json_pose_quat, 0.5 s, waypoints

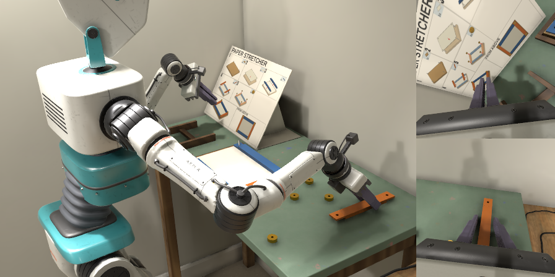R 593 -501 20, 64 -9 -77, -13 -99 0, 46. L 575 214 122, 68 10 -72, -55 -57 -61, 6. Base. Camera -365 -1206 771, 49 76 -43, 82 -56 -7
{"right": {"position": [0.593, -0.501, 0.020], "rotation": [0.023, 0.937, -0.062, 0.342], "gripper": 0.046}, "left": {"position": [0.575, 0.214, 0.122], "rotation": [0.213, -0.832, 0.410, -0.306], "gripper": 0.006}, "base": [0.000, 0.000, 0.000]}

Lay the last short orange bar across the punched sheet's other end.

{"right": {"position": [0.593, -0.500, 0.020], "gripper": 0.000}, "left": {"gripper": 0.008}}
